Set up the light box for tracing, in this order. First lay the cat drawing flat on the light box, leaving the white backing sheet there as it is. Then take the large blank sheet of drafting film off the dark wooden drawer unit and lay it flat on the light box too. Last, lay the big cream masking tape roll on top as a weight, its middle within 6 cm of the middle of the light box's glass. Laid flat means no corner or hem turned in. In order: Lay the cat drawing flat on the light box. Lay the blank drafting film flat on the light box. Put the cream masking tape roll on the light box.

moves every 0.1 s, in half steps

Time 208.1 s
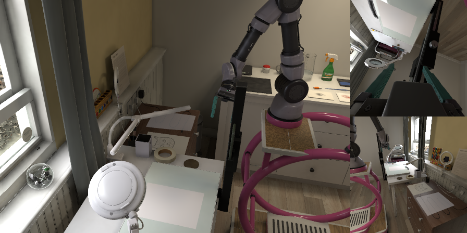C530 R556680557479558421597524492080e619559612

R502498499500500500465
R499506503506498501500
R499516510514496503500
R497526518522494505500
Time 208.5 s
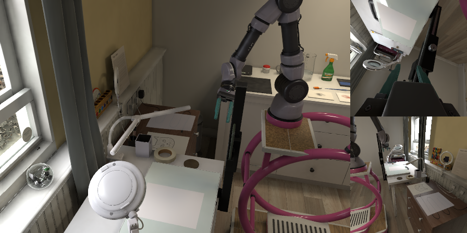C530 R556682559479562425596526495045e619559612

R493534526529492508500
R488536534533492510500
R486536540536490512500
R483532547538490511500
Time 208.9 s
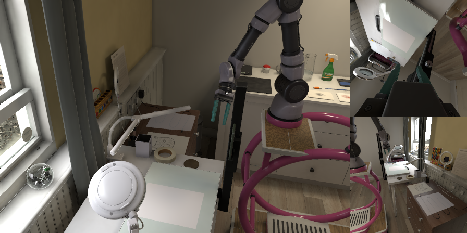C530 R553690567479577440594533509045e619559611

R478528550536490512500
R475524554538492514500
R474520560538492514500
R471514562536490515500
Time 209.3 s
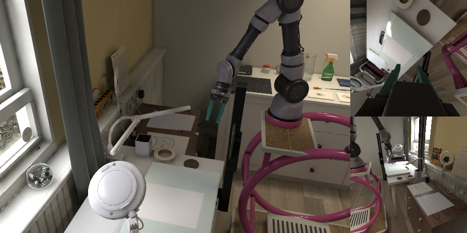C530 R547695579474588460590537524045e620559611

R467512567536490515500
R465508568537490517500
R465504570537490517500
R463498572535490518500
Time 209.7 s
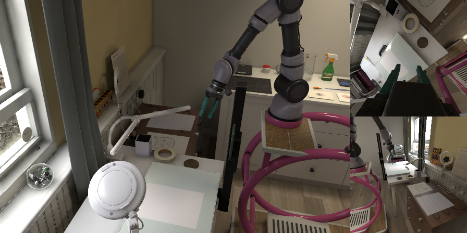C530 R540697593466592481583539541045e619560610

R461496573534488516500
R461492573534488516500
R459490574534486516500
R459488574534484519500
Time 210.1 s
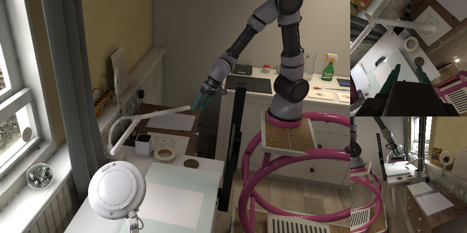C530 R531695609456590499573536558045e618560607

R459488576532484517500
R462488577532482517500
R462486574531480515500
R464488573529478515500
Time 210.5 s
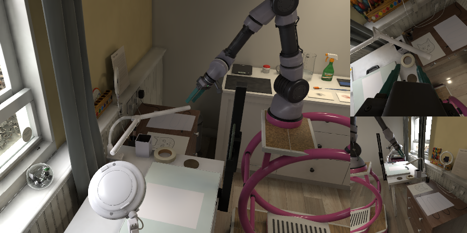C530 R522692625445583512560529575045e615561608

R467492571528474513500
R476498570524472511500
R483504566523468509500
R489508560517466508500
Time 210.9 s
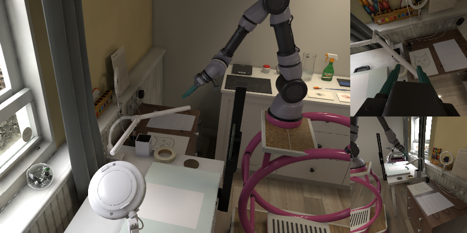C530 R517693639437576512540519590045e610562618

R489510550514464507500
R488510544510464508500
R485510536507462507500
R483512532505462508500e483520573
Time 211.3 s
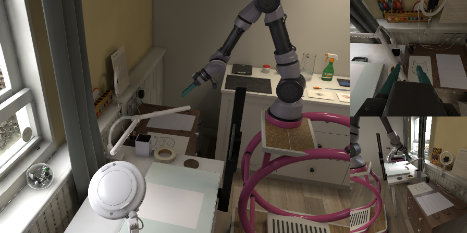C530 R514696648431573500514514598045e607565634

R481512529504460509500e481524574
R478512529503460508500
R476512532501462509500
R473516536502462511500
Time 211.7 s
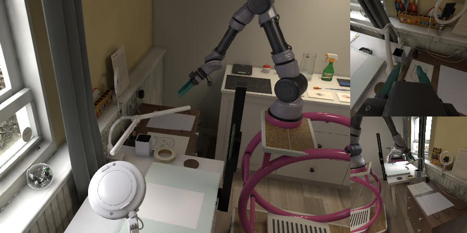C530 R509699655429568481485512598045e603571650

R474520541502460511500e469544570
R473526546501460509500e463552564
R473532553503460508500
R471542562505462508500
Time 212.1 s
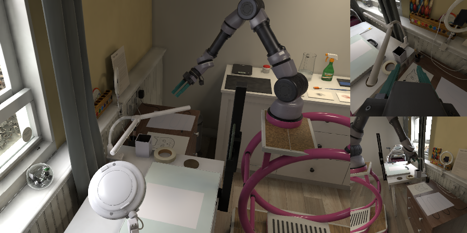C530 R503705666433564462457508590045e595582664

R468554568509462506500
R467566567510462505500
R467572567512464504500
R469580563514466500500
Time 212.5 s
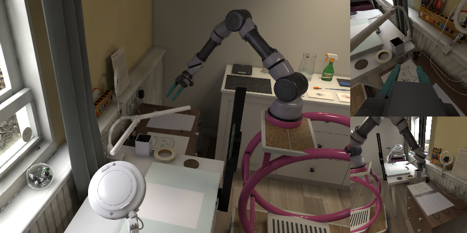C530 R496720681443566450434501576045e585600677

R471586559516464499500
R479590552518464498500
R487592546518466495500
R495594537517466494500
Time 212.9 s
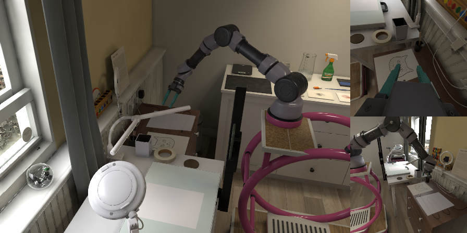C530 R492740692459574446417495555045e573622683

R503596534516466492500
R507598529517468489500
R510598522517468489500
R513598513517468489500e470600493
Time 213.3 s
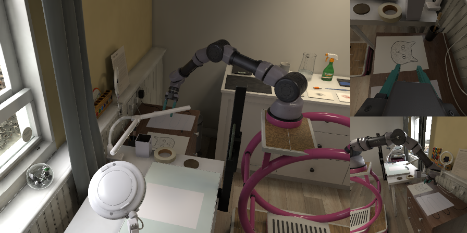C530 R493761698479582447406497533045e564643683

R514598507515470490500e476596492
R511582498512478492500
R508564490508488495500
R505536490505494497500
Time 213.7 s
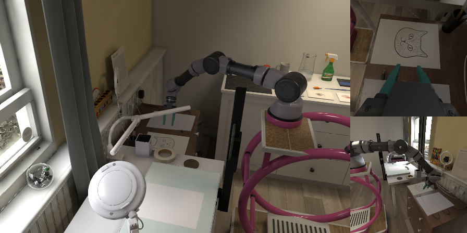C530 R495778697490586451402500519045e560660680

R502516492502498499500
hold
hold
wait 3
R502494496
